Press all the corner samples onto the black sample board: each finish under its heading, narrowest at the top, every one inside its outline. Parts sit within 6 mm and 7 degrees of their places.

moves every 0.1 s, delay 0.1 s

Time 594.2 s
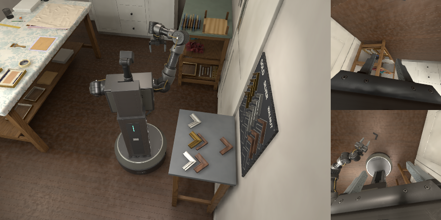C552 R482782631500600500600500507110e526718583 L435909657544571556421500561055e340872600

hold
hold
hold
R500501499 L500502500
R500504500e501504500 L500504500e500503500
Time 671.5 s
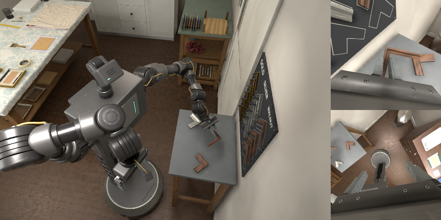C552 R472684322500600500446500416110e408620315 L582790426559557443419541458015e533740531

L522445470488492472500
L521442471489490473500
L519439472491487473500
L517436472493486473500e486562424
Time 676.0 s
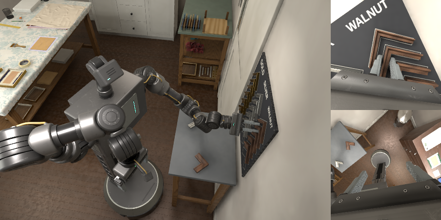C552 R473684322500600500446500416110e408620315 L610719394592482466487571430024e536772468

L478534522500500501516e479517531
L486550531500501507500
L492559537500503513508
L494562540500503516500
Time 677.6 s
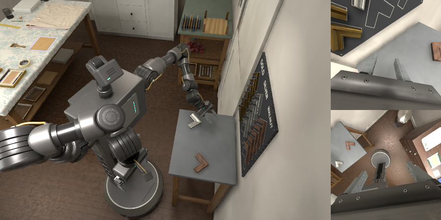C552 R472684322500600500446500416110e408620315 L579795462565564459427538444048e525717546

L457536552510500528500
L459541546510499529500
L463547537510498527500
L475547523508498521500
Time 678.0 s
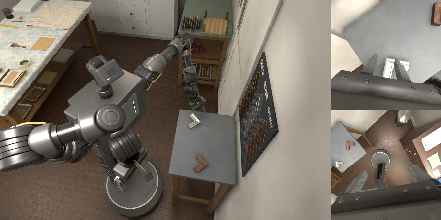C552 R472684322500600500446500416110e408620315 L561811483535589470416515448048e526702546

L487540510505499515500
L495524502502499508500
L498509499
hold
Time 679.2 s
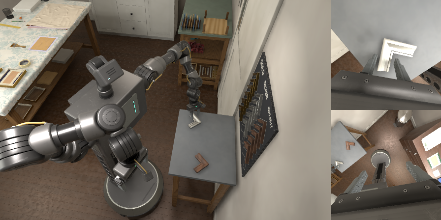C552 R472684322500600500446500416110e408620315 L554827490514597478416500446048e524717547

hold
hold
L499508500
L499515500
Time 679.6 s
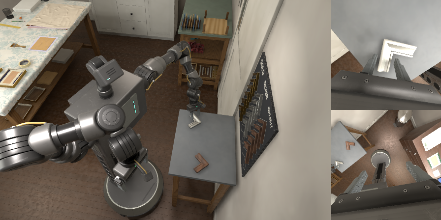C552 R472684322500600500446500416110e408620315 L555827490514597478416500446048e524717547

L499516500
L500511501500500500460
L500505500500500500460
L500501500501500500460
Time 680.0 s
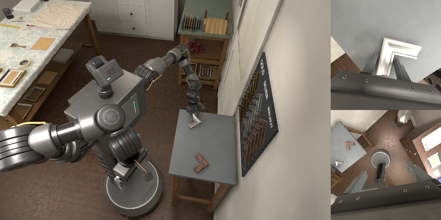C552 R472684322500600500446500416110e408620315 L554833490514597478416500446046e523722546

L500500500501500500462
L499498500500500500500
L499486500
L502473499500500498500
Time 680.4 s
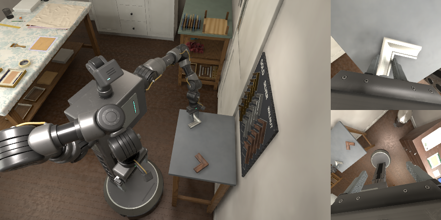C552 R472684322500600500446500416110e408620315 L554832490514597478416500446035e523723546

L510471494498500491500
L518476486496500482500
L530479476495500475500
L540479468494500472500
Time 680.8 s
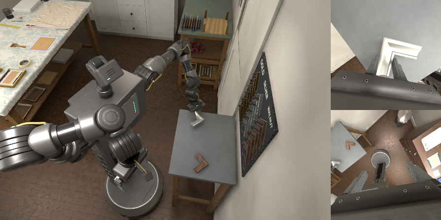C552 R472684322500600500446500416110e408620315 L559821486530592475417512446035e525713547

L546478463493499471500
L547477461493499470500
L546475459494499470500
L544474459494499470500e484566485
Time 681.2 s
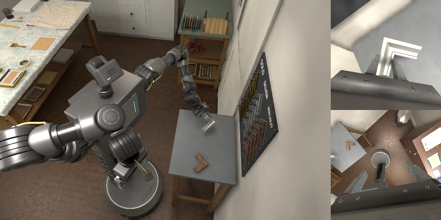C552 R472684322500600500446500416110e408620315 L578812471563570468428539443035e522724547

L542471459494499469500e483571477
L540470459494499469500e484571468
L536469461494499469500
L533468462494499469500
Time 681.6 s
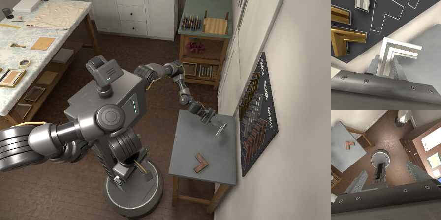C552 R472684322500600500446500416110e408620315 L595801454586536465450560438035e516750538

L530469465494499469500
L527472469494499470500
L521479477495500475500
L515487486496500481500
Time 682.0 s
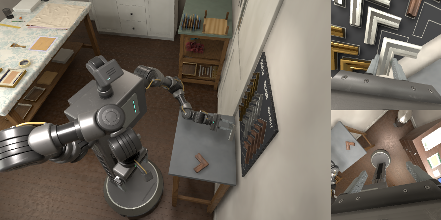C552 R472684322500600500446500416110e408620315 L607789441593495465478570432035e514771520

L508494493498500489500
hold
hold
hold
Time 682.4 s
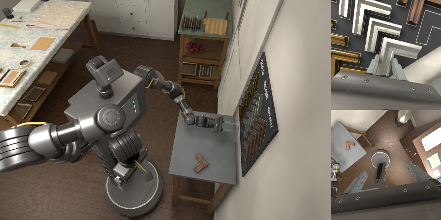C552 R472684322500600500446500416110e408620315 L610787439592482465488571431035e514777511

hold
hold
L510500498499500500500
L519500497
L522499496
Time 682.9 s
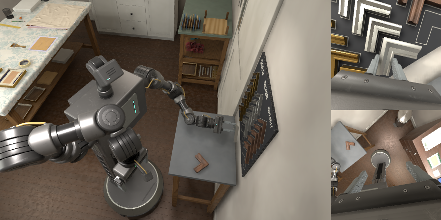C552 R472684322500600500446500416110e408620315 L611787439592482465488571430035e515777510

L518500496500501501500
L512500498
L508500499
hold
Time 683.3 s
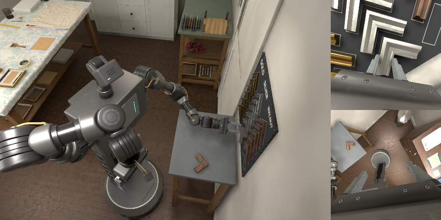C552 R473684322500600500446500416110e408620315 L619787437592482464487570430035e519776507

hold
hold
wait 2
L499499500
hold
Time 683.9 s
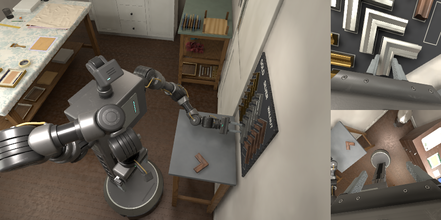C552 R472684322500600500446500416110e408620315 L620787437592482464487570430035e519776506

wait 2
L501500500500500500509
hold
L502499499
L503499499
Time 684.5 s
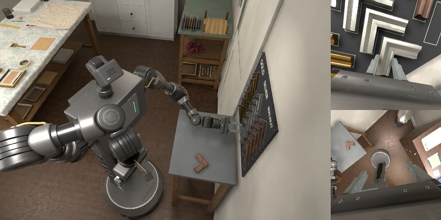C552 R472684322500600500446500416110e408620315 L620787437592482464487570430035e519776506

hold
L503500500500500500509
hold
hold
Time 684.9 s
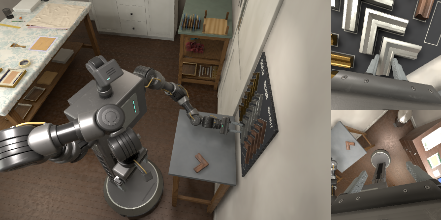C552 R472684322500600500446500416110e408620315 L620787437592482464487570430036e519776506

hold
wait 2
L501500500500499500510
L501500500500499500508
hold
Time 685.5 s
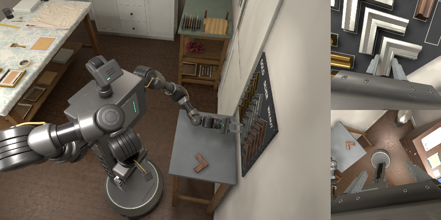C552 R472684322500600500446500416110e408620315 L621787437592482465487570430036e520776505

hold
hold
hold
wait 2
L486500503
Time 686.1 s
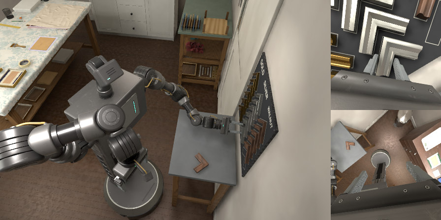C552 R472684322500600500446500416110e408620315 L621787437592482465487570430044e520776505

L471501504e488500515
L460508501e482505513
L458516496499500501503
L464524489499495509500
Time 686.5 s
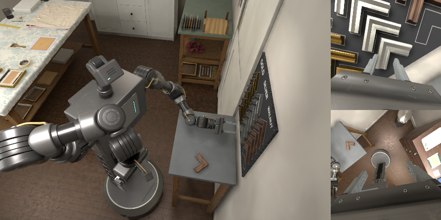C552 R472684322500600500446500416110e408620315 L609789437592482465487570430044e515777509

L473526483500490517500
L480525480500488523500
L482523481499489526500
L481520482498490526500
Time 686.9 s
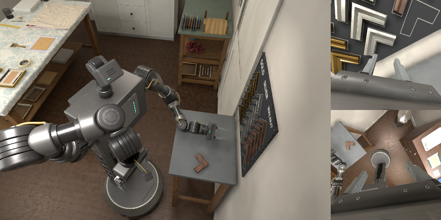C552 R472684322500600500446500416110e408620315 L598799431597506477479565427047e507784504

L480518482498492527500
L478518481498493527500e497511468
L476517481497495527500
L473517479497497528500
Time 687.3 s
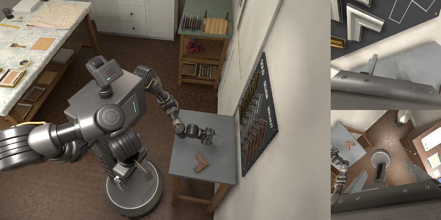C552 R472684322500600500446500416110e408620315 L589807423590542487464552422047e503790492

L471515479497499529500
L468514479497502528500
L465513479498505528500
L464514481500509527500
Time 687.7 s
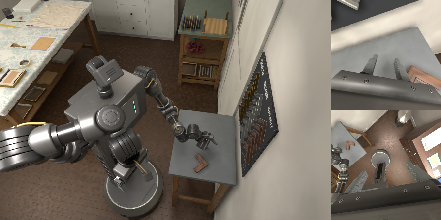C552 R472684322500600500446500416110e408620315 L576813414566573484447531421047e503792479

L464515482501511527500
L465518485502513525500
L469519487504515522500
L478523492505514518500
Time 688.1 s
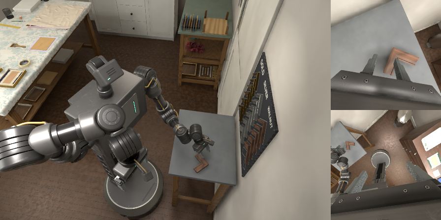C552 R472684322500600500446500416110e408620315 L562819407533592477427509432047e502793470

L488522496505512513500
L494515499503507507500
hold
hold
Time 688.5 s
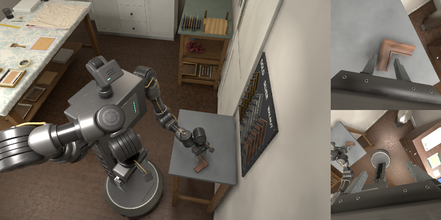C552 R472684322500600500446500416110e408620315 L557827405515597479418500443047e498794461

hold
hold
L501508500
L501515500
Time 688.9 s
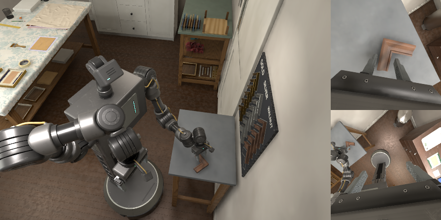C552 R472684322500600500446500416110e408620315 L557827406515597479418500443047e498794461

L500516499
L499511500500500500460
L499506501500500500460
L500502500500500500460
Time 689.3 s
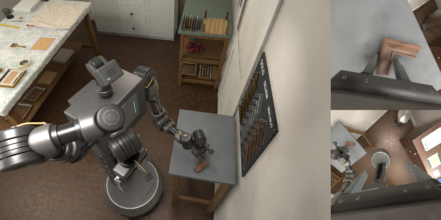C552 R472684322500600500446500416110e408620315 L557833406514597479418500443038e493795456

L501500500500500500490
L501498500500500500490
L501485500500499500490
L502472500499499498500
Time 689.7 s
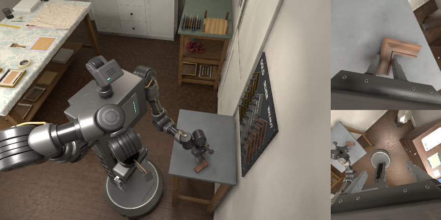C552 R472684322500600500446500416110e408620315 L557832405514597479418500443035e492795456

L505468500498500491500
L510470498496501482500
L518468497495501475500
L525463495495500472500
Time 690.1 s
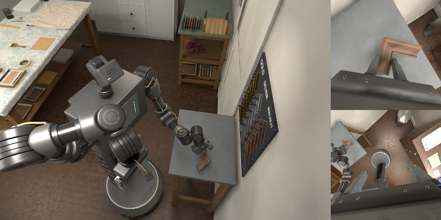C552 R472684322500600500446500416110e408620315 L561819405531592476419512443035e499794466

L530462494495500471500
L532463493494500470500e486504501
L533466494494500470500e471508495
L533468495495499470500
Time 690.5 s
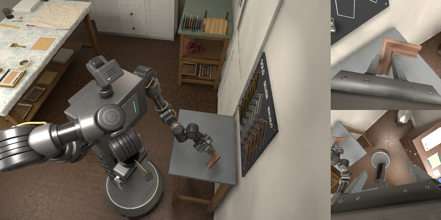C552 R473684322500600500446500416110e408620315 L573804403565570470430539441035e499794472

L533471494495500470500
L532474494494501470500
L533479494494501470500
L532482495494500470500
